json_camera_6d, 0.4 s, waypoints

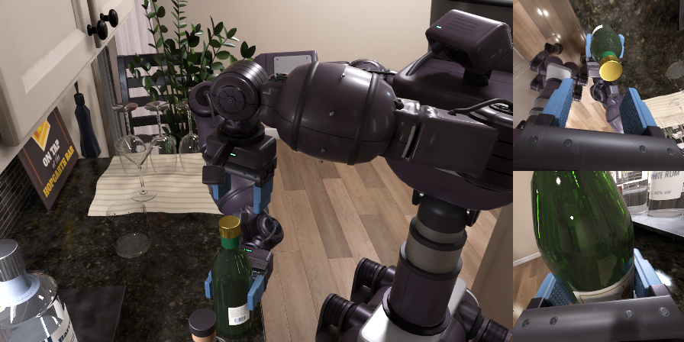R -46 220 772, -35 48 -80, -94 -17 30, 73. L -23 37 674, -1 85 52, -87 -26 42, 63. Camera 710, 0 -85 -52
{"right": {"position": [-0.046, 0.220, 0.772], "rotation": [-0.010, -0.858, -0.513, -0.937, -0.171, 0.304], "gripper": 0.073}, "left": {"position": [-0.023, 0.037, 0.674], "rotation": [-0.496, 0.449, -0.743, -0.868, -0.262, 0.421], "gripper": 0.063}}

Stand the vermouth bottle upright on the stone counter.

{"right": {"position": [-0.077, 0.232, 0.747], "rotation": [-0.002, -0.858, -0.514, -0.935, -0.181, 0.306], "gripper": 0.063}, "left": {"position": [0.060, 0.003, 0.674], "rotation": [-0.496, 0.450, -0.743, -0.868, -0.260, 0.422], "gripper": 0.094}}
